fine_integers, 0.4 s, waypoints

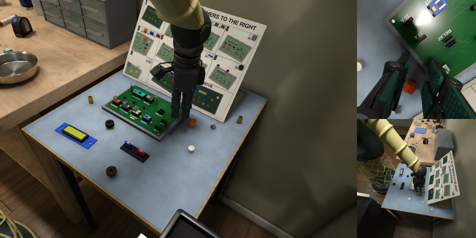R 810 -237 70, -1 0 -100, 61 79 0, 26. Base. Camera 474 -585 494, 50 52 -70, 77 -63 9
81015,-23711,6985,-10133,-29656,28,2626,0,0,0

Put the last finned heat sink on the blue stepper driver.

87213,-30037,5385,-3180,-31204,71,2626,-5,1,2
